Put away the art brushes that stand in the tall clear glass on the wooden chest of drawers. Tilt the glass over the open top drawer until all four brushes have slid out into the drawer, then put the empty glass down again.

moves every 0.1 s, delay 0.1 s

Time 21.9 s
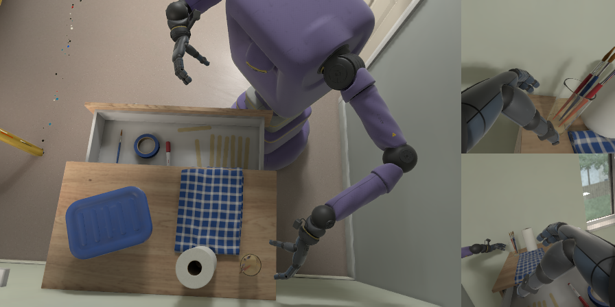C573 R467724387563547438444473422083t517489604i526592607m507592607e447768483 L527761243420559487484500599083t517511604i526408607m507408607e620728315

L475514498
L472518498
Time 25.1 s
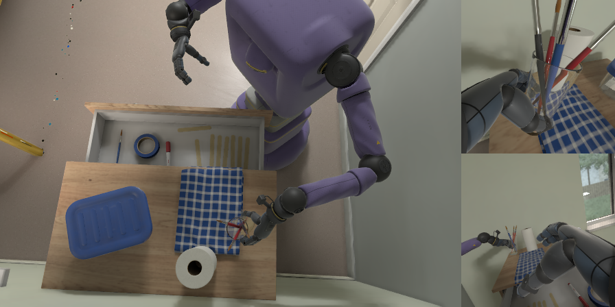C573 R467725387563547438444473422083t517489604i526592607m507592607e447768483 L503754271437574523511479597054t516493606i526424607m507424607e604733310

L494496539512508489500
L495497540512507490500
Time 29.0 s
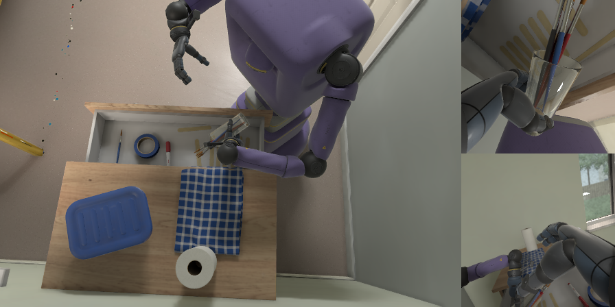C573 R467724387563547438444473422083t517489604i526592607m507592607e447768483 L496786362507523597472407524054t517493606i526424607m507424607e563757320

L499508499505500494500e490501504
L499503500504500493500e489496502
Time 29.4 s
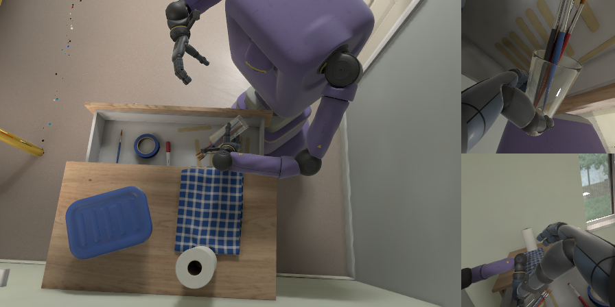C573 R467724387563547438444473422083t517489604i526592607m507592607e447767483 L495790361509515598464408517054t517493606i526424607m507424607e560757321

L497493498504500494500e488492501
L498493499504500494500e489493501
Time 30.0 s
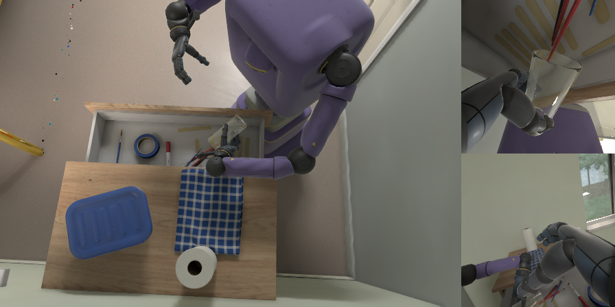C573 R467725387563546438444473422083t517489604i526592607m507592607e448767483 L494786360509502600450413507054t517493606i526424607m507424607e554754321

L519491507505497495500e516498492
L523491508506496495500e521502493
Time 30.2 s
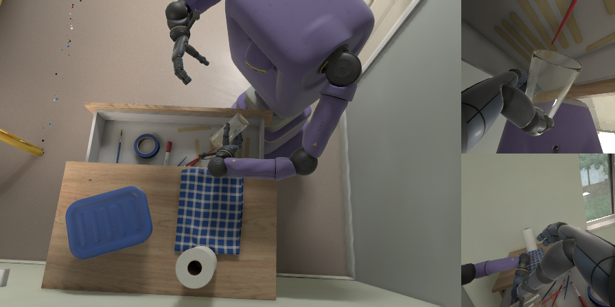C573 R467725387563546438444473422083t517489604i526592607m507592607e447768483 L498784361507497600445416501054t517493606i526424607m507424607e559753318

L525491509506496496500
L525492509505496497500
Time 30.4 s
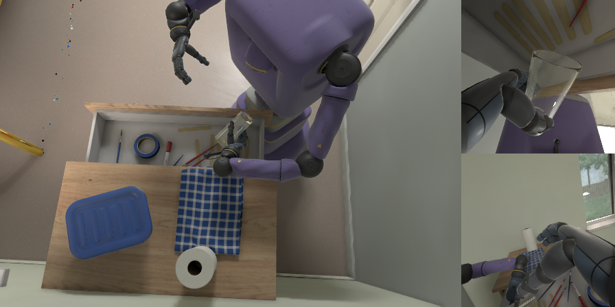C573 R467724387563546438444473422083t517489604i526592607m507592607e448767483 L502783363504493600443418497054t517493606i526424607m507424607e562753318

L523493508504496497500
L520493508504496498500
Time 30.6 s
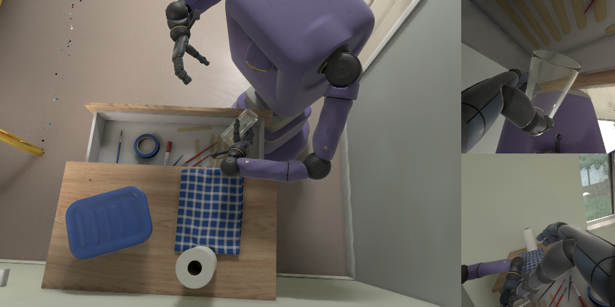C573 R467724387563546438444473422083t517489604i526592607m507592607e448767483 L507781365501489599441420492054t517493606i526424607m507424607e568753316

L515495506
L511496504501499499500
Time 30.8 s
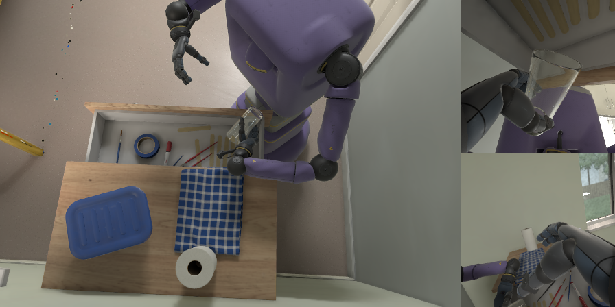C573 R467725387563547438444473422083t517489604i526592607m507592607e448767483 L512780366497486599440421487054t517493606i526424607m507424607e575753315

hold
hold
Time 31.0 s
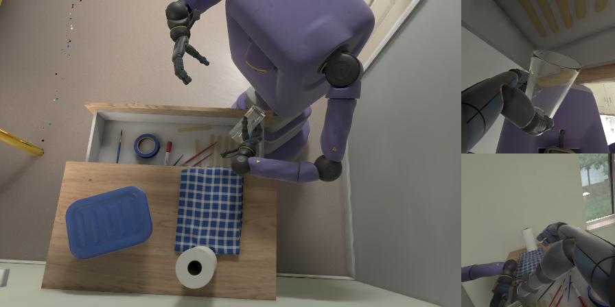C573 R467725387563547438444473422083t517489604i526592607m507592607e448767483 L514779367497486599440421486054t517493606i526424607m507424607e576753315

hold
L501492499499500502500
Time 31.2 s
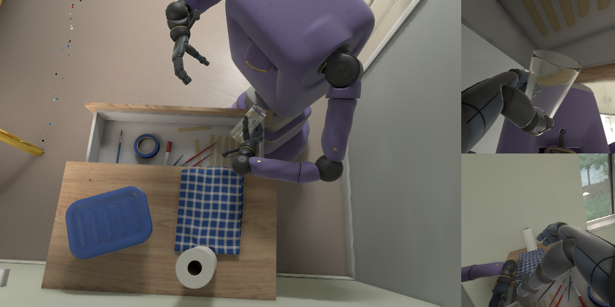C573 R467725387563547438444473422083t517489604i526592607m507592607e448767483 L514779367496485599439422486054t517493606i526424607m507424607e576753315

L500485497497500505500
L500482493493500509500
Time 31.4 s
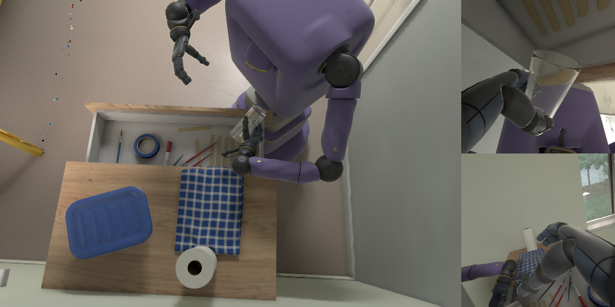C573 R467725387563546438444473422083t517489604i526592607m507592607e448767483 L514777366497487599441420487054t517493606i526424607m507424607e577752314

L499482488489500511500
L499482484487500513500
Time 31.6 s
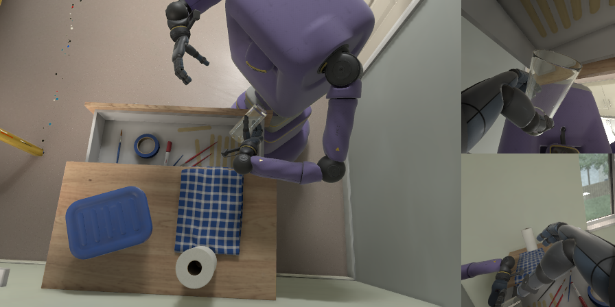C573 R467724387563546438444473422083t517489604i526592607m507592607e448767483 L514774364497493600447415493054t517493606i526424607m507424607e579748312

L499483483487500513500
L498484481487501512500
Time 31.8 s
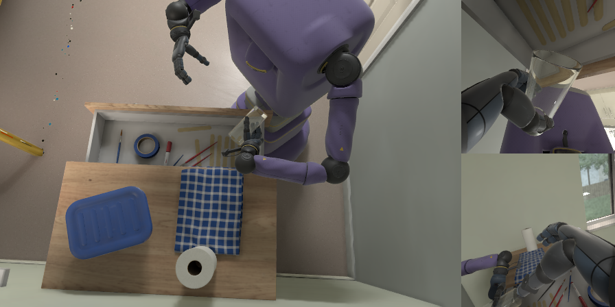C573 R467724387563546438444473422083t517489604i526592607m507592607e448767483 L513771360498503600456410501054t517493606i526424607m507424607e581745311

L498484478486501512500
L498485476486500512500
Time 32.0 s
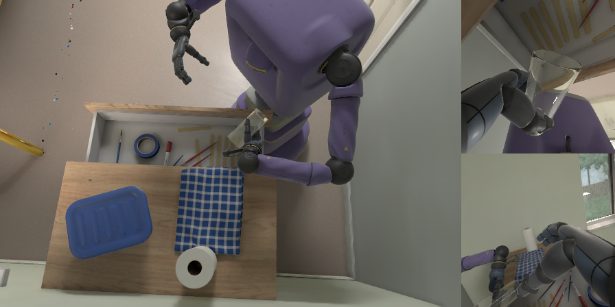C573 R467724387563546438444473422083t517489604i526592607m507592607e448767483 L513769357498510599462408508054t517493606i526424607m507424607e581743310

L499485474486500511500
L499486472485500510500
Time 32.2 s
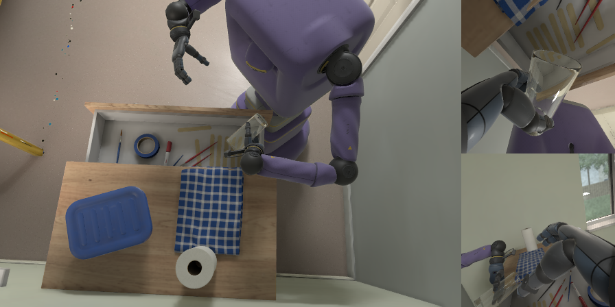C573 R467724387563546438444473422083t517489604i526592607m507592607e448767483 L512765350496523597473406521054t517493606i526424607m507424607e584738309

L498486471485500510500
L498487471485500509500
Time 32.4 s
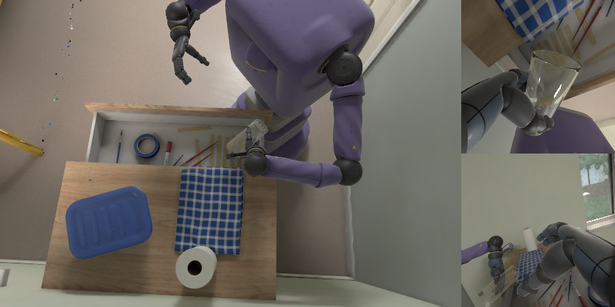C573 R467724387563547438444473422083t517489604i526592607m507592607e448767483 L512763343494534594480407532054t517493606i526424607m507424607e586736308

L499488470484499509500
L500489469484498509500
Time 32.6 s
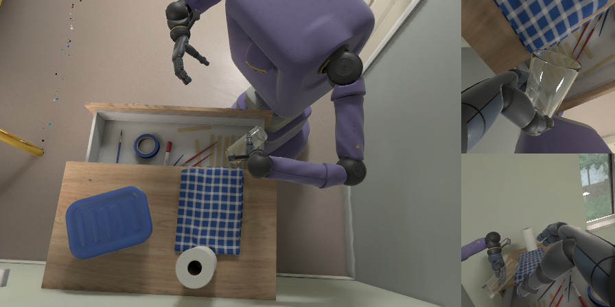C573 R467725387563547438444473422083t517489604i526592607m507592607e448767483 L511761336491544589487411543054t517493606i526424607m507424607e588733308

L499489468484498509500
L499490467484498509500
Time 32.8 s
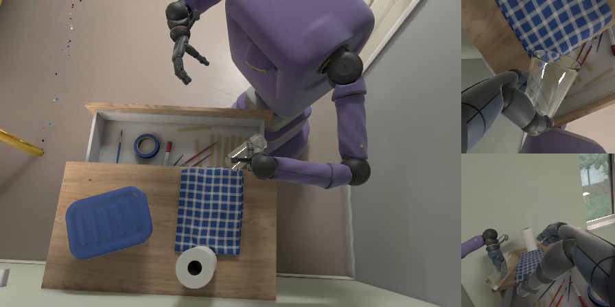C573 R467725387563547438444473422083t517489604i526592607m507592607e448767483 L511759330487552585491414551054t517493606i526424607m507424607e589732308

L499490467484497509500
L500491467485497510500
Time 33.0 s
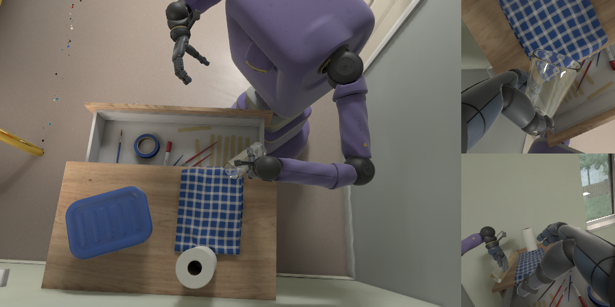C573 R467724387563547438444473422083t517489604i526592607m507592607e448767483 L510758323482560578496421561054t517493606i526424607m507424607e592730308

L500492467485497510500
L500493466485496510500
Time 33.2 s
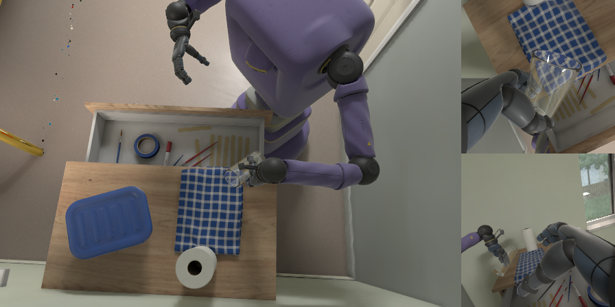C573 R467724387563547438444473422083t517489604i526592607m507592607e448767483 L510756315476567570500428570054t517493606i526424607m507424607e595729308

L500494467485496510500
L501495467485495510500
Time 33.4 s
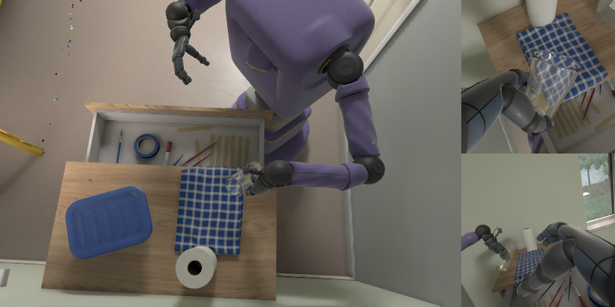C573 R467724387563547438444473422083t517489604i526592607m507592607e448767483 L509755305466574559504439579054t517493606i526424607m507424607e600728308

L501495467485495510500
L501496468486495510500
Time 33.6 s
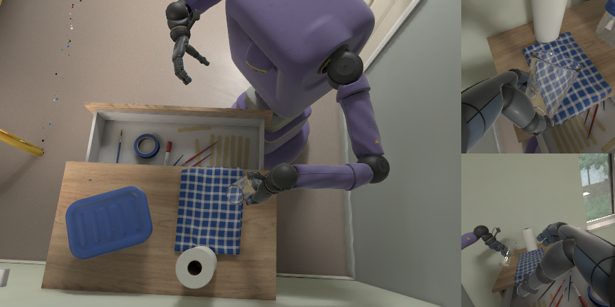C573 R467724387563547438444473422083t517489604i526592607m507592607e448767483 L509755299461576551505446584054t517493606i526424607m507424607e601727309

L501497468486495511500
L501498469486495511500
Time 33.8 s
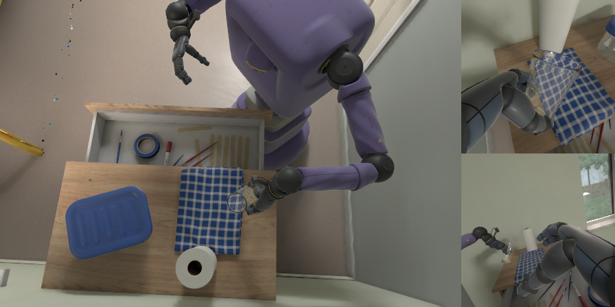C573 R467724387563547438444473422083t517489604i526592607m507592607e448767483 L509754289451578539506459591054t517493606i526424607m507424607e606727310

L502498470486494511500
L502499469487493511500
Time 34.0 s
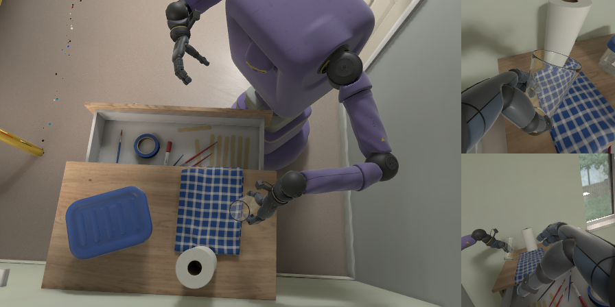C573 R467724387563547438444473422083t517489604i526592607m507592607e448767483 L509754283445578531505466594054t517493606i526424607m507424607e608727310

L502501468487493511500
L502503466487493511500
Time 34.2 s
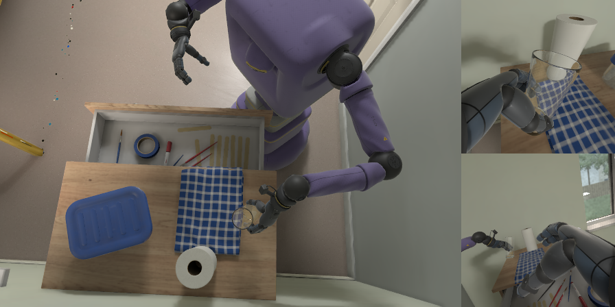C573 R467724387563547438444473422083t517489604i526592607m507592607e448767483 L509755274435574518502479598054t517493606i526424607m507424607e611727312

L502504465488492511500
L502506463489491511500e496505499
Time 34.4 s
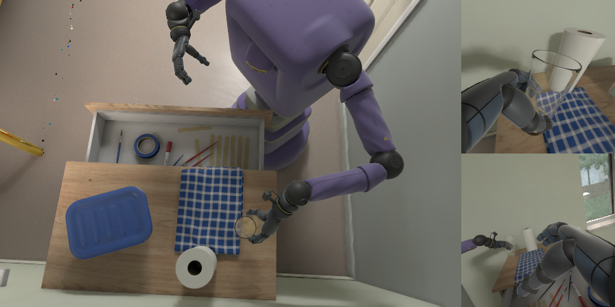C573 R467724387563547438444473422083t517489604i526592607m507592607e448767483 L509756267430571509499486599054t517493606i526424607m507424607e611728312

L503509460490491510500
L503514459493492507500
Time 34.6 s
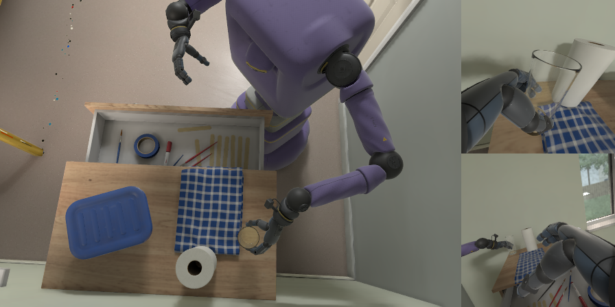C573 R467725387563547438444473422083t517489604i526592607m507592607e448767483 L509758258424565499493494600054t517493606i526424607m507424607e611729312

L504520461497494504500
L503521471499496502500
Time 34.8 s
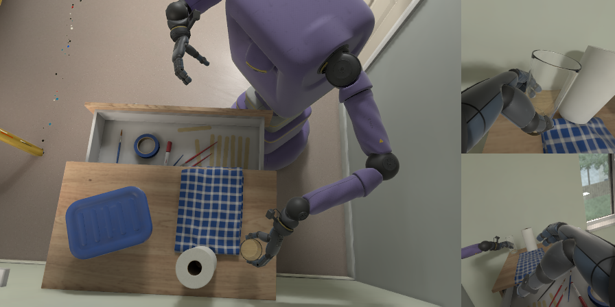C573 R467724387563547438444473422083t517489604i526592607m507592607e447767483 L509762246421560490487499599054t517493606i526424607m507424607e607733311

L503521483499498500500
L502518493
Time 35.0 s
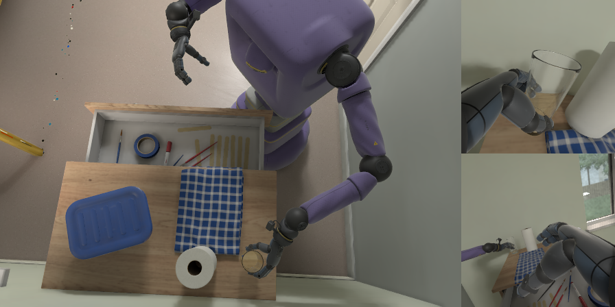C573 R467724387563547438444473422083t517489604i526592607m507592607e447767483 L510766241420559488485499599054t517493606i526424607m507424607e605734311

L501513498
L500508500
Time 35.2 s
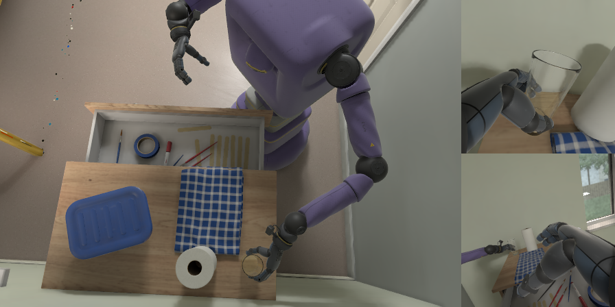C573 R467724387563547438444473422083t517489604i526592607m507592607e447767483 L510772239420559487484500599054t516493606i526424607m507424607e603737311

L501503501
hold
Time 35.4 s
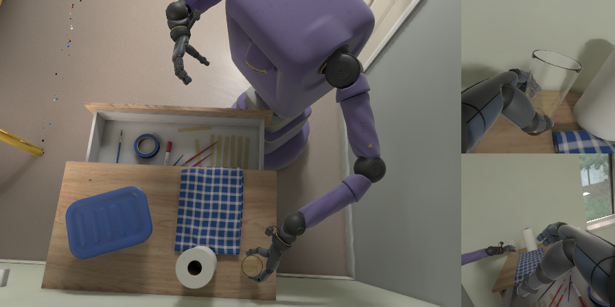C573 R467724387563547438444473422083t517489604i526592607m507592607e447767483 L510773238420559487484500599054t517493606i526424607m507424607e603738311

hold
L500500502
hold
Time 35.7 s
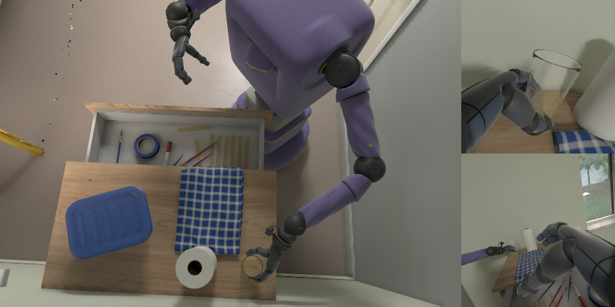C573 R467724387563547438444473422083t517489604i526592607m507592607e447767483 L510774239420559487484500599054t517493606i526424607m507424607e603738311

L500501501t501479498i500516498m500509500
Lt500493500i500505500m500503500
Lt500501500i500499500m500499500
Lt500503500i500497500m500497500
Lt500504500i500495500m500495500
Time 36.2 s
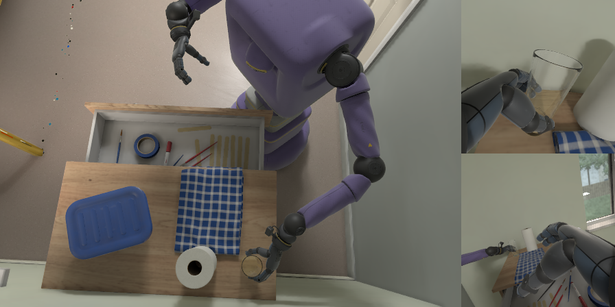C573 R467725387563547438444473422083t517489604i526592607m507592607e448767483 L510774238420559487484500599056t518495606i526423607m507423607e602738311

L500499502t499508500i500493500m500493500
Lt499506500i500496500m500497500
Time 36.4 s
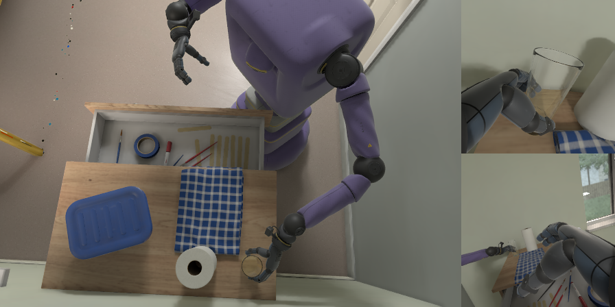C573 R467725387563547438444473422083t517489604i526592607m507592607e447768483 L510774238421559487484500599061t518497606i526421607m507421607e602738311

Lt499502500i500499500
L501497502t500506499i500494500m500494500
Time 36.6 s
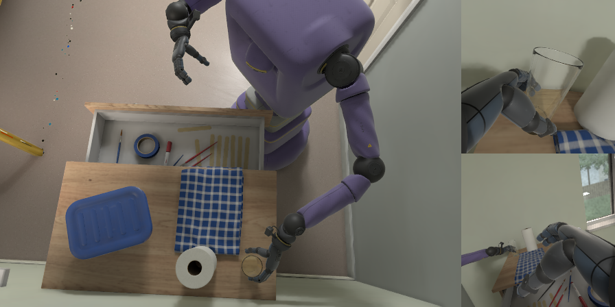C573 R467724387563547438444473422083t517489604i526592607m507592607e447767483 L510774238421559487484500599070t517502606i526417607m507417607e602738311

L503496502t500509498i500491500m500491500
L506494502
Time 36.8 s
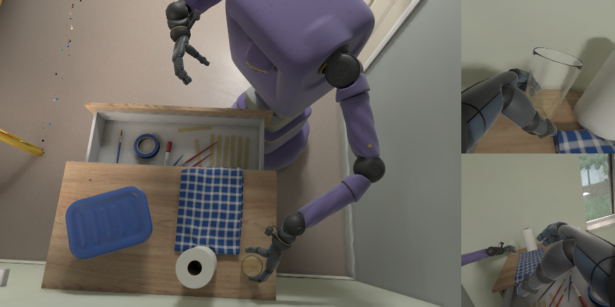C573 R467724387563547438444473422083t517489604i526592607m507592607e447767483 L510774239421559487484500599074t517504606i526414607m507414607e603738311

L512489504t500505499
L519485505
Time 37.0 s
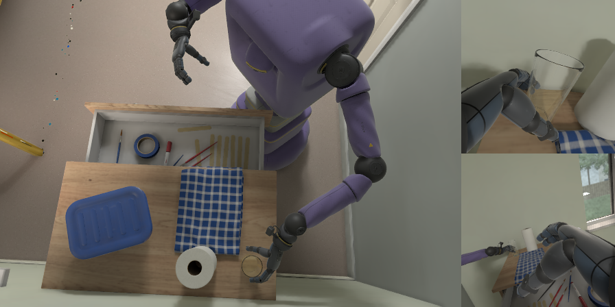C573 R467724387563547438444473422083t517489604i526592607m507592607e447767483 L511773239421559487484500599083t517509604i526410607m507410607e604737311

L526480506
L530476506
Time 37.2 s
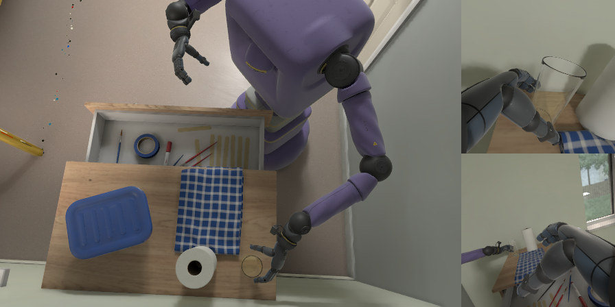C573 R467724387563547438444473422083t517489604i526592607m507592607e447767483 L515770239421559487484500599083t517511604i526408607m507408607e608735312

L531475507
L530476507
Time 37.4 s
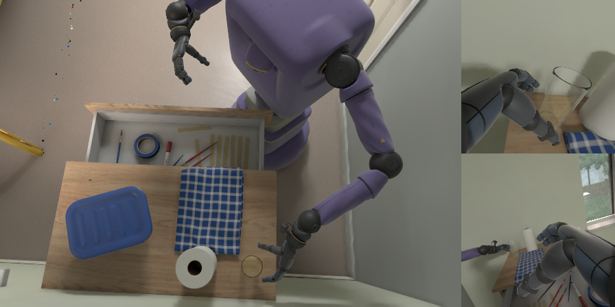C573 R467724387563547438444473422083t517489604i526592607m507592607e447767483 L524764241421559487484500599083t517511604i526408607m507408607e617727314

L524480505
L517485504
